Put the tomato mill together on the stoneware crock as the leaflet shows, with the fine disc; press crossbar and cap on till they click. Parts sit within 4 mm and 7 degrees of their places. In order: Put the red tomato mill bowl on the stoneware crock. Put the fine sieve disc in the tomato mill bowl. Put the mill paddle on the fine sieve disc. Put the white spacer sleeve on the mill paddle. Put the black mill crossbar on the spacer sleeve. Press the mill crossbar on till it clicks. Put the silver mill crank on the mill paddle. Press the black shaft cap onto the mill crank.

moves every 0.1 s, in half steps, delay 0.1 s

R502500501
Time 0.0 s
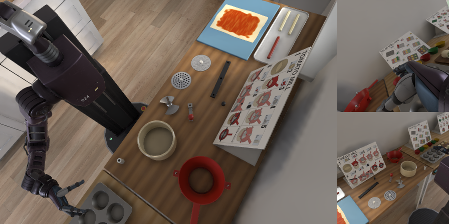C567 R395677246596522520521496402080t513490603i518589604m503590605r489590602l476588586e313706305

B500500504
B500501514
B500501527
B500501540
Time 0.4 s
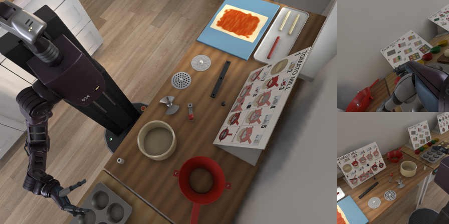C567 R399677247595522522524496403080t513490603i518589604m503590605r489590602l476588586e314706304

B500502551
B500503561
B500503568
B500503574
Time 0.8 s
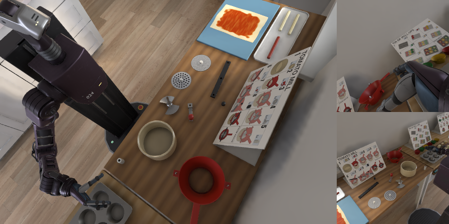C567 R419677254590522537539496408080t513490603i518589604m503590605r489590602l476588586e325706297

B500503576
B500503576
B500503572
B500503567
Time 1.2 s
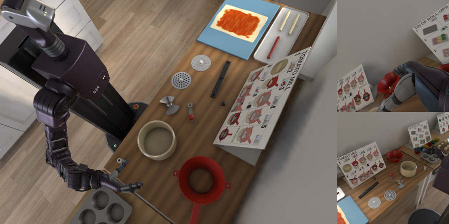C567 R445677268579522557559496419080t513490603i518589604m503590605r489590602l476588586e343706289

B500502558
B500502549
B500502537
B500501524
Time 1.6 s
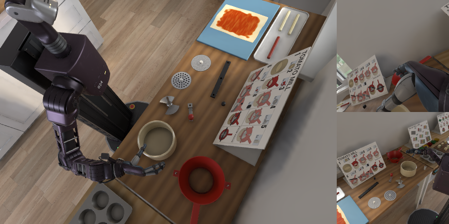C567 R462677283568522570572496431080t513490603i518589604m503590605r489590602l476588586e361706286

hold
hold
hold
hold
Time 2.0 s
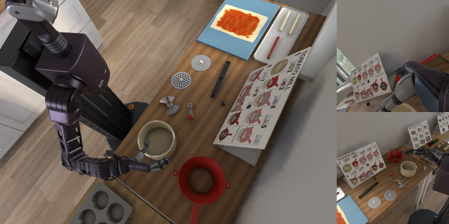C567 R464677285567522571573496432080t513490603i518589604m503590605r489590602l476588586e362706285

hold
R505500497495498503500t500504501i500496501m500495500r500495500l500497502
R510498488486498507500t500512501i500488501m500488500r500488500l500491504
R515498479480496512500t500512501i500487501m500488500r500488500l500491504
R520498472474494515500t500512500i500489500m500488500r500489500l501492503
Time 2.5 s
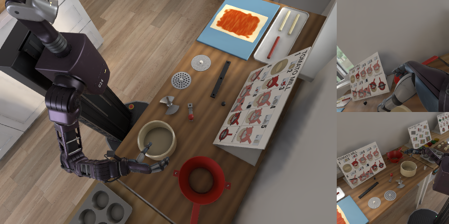C567 R465677282565531570575494434066t513500605i518578606m503579605r490579602l476580589e364702280

R524500468469494519500t500511500i500490500m500488500r500489500l501490502
R525498466466494519500t500506500i500498500m500498500r500494500l500494502
R525498466466492519500t501524497i500488499m500494499r500495500l500495501
R524498468466492519500t500507500i500496500m500497500
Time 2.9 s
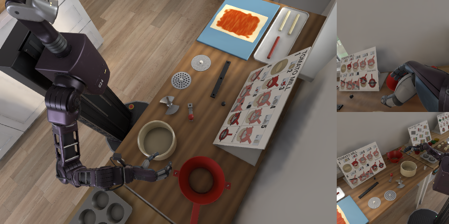C567 R469678276557551565578490439048t513510605i518570606m503571605r490570602l477572592e368694271

R524498468466494519500t502523495i500486498m500490499
R524498468468494517500t500490501i500503500m500499500
R525498466466494516500i500505500m500502500
R527498468465494518500
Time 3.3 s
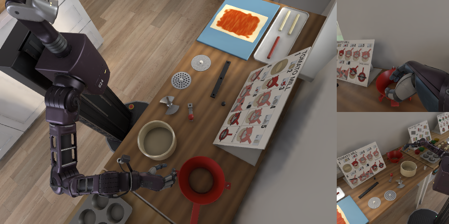C567 R474678268546572553583487446030t513521604i518563605m503565605r490568602l477570592e373682261

R525498469466494519500
R524498468466494519500
R524500468466494519500
R524500468466494519500
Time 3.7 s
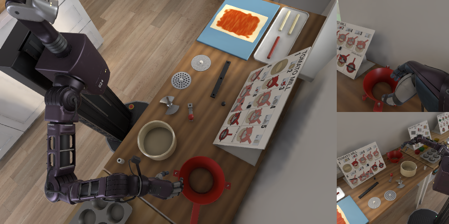C567 R479679260533588535587486453044t513511605i518567605m503568605r490568602l477570592e380669255

R525500469466494519500
R525500469468492517500e551492501
R525500469468492517500e548486501
R525500469466494519500e547484503
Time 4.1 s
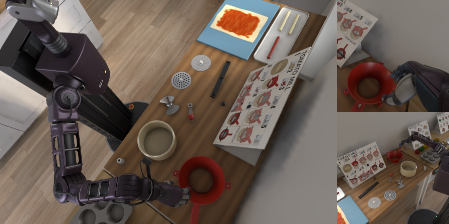C567 R483680252519597515591488461044t513511605i518567605m503568605r490568602l477570592e390666255

R524500471465494518500e544482503
R524502471465492518500e539482503
R524504471468492517500e542484506
R524504471468494517500e539482506
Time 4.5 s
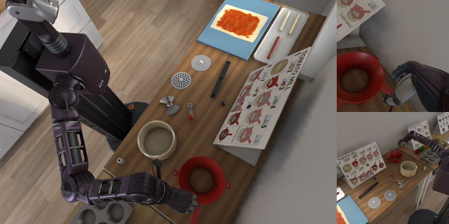C567 R488680245505599491595492469044t513511605i518567605m503568605r490568602l477570592e400662255

R524506471468494517500e533482507
R521508471468494517500e535484508
R520514475470494514500e528488507
R515520481475494511500
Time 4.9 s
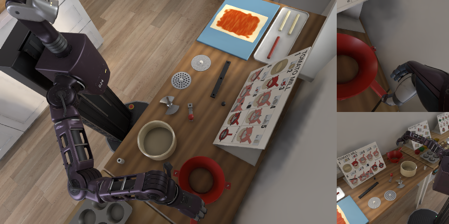C567 R493682237493595469597498474044t513511605i518567605m503568605r490568602l477570592e408658257

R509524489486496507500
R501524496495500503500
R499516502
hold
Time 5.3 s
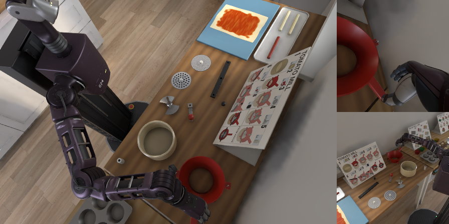C567 R494687235490591461597501476044t513511605i518567605m503568605r490568602l477570592e411659258

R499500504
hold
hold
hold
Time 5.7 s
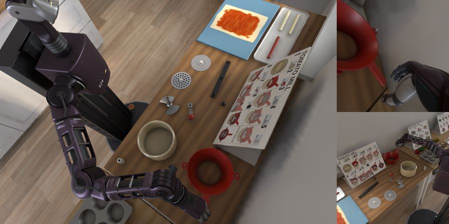C567 R495688235490591461597500476044t513511605i518567605m503568605r490568602l477570592e410659258

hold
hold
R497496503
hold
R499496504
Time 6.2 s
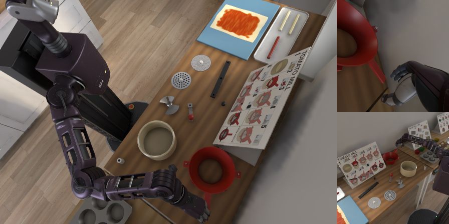C567 R494687235490591461597500476044t513511605i518567605m503568605r490568602l477570592e410659258

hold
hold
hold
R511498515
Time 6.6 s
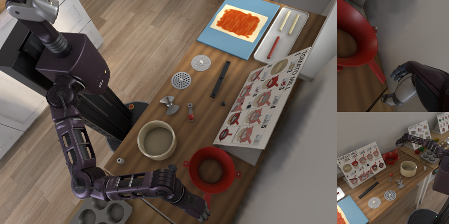C567 R494687235490591461597500476044t513511605i518567605m503568605r490568602l477570592e410659258

R525496526500498500500
R539494537500496500500
R543494538e542496519
R534500531e530492514
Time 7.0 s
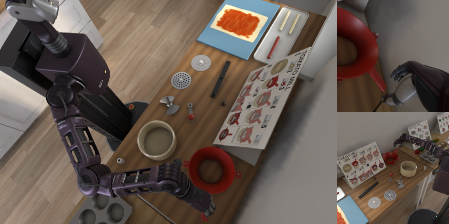C567 R500687241491591461597500477044t513511605i518567605m503568605r490568602l477570592e415660260

R521502522498498499500e518492507
R508502512e506496502
hold
hold
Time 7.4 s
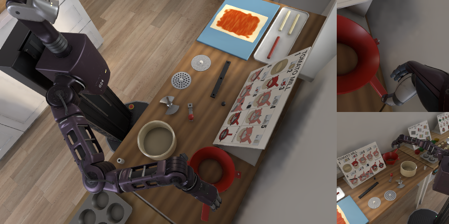C567 R505687244491591460598500478044t513511605i518567605m503568605r490568602l477570592e420658262

hold
hold
R503512505t500504499i500499500r500496500l500496500
R508528509t500512499i500495500m500497500
R514544511t500504500i500498500m500499500
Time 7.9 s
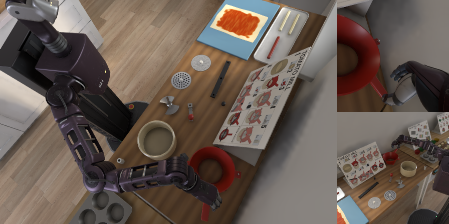C567 R505689244491591460598500478041t513513604i518567605m503568605r490566602l477568592e420659263

R514552509t500512498i500493499m500496499
R506548502t500496500i500499500m500497500
R499536494
R496524492
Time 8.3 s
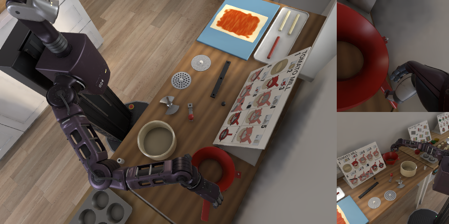C567 R507699245491591460598500478030t513520604i518562605m503564605r490564602l477566592e422663265

R497516495t500503500i500496500m500496500r500495500l500496500
R498508499t500504500m500496500
R497504500i500495500m500496500r500495500
Rt500503500i500496500m500496500r500494500l500496500
